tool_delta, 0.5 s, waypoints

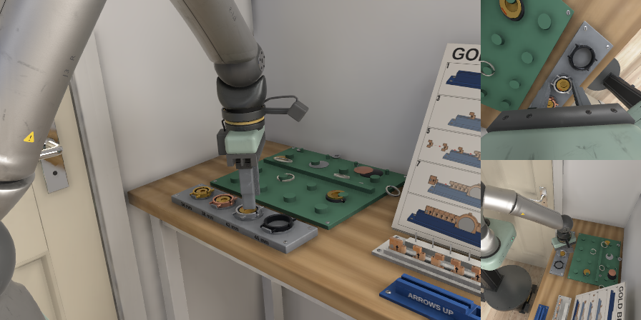R -14 363 793, 0 100 0, -16 0 -99, 43. Camera 404, -3 35 94, 100 9 0

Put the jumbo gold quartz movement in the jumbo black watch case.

R598452491500500548500
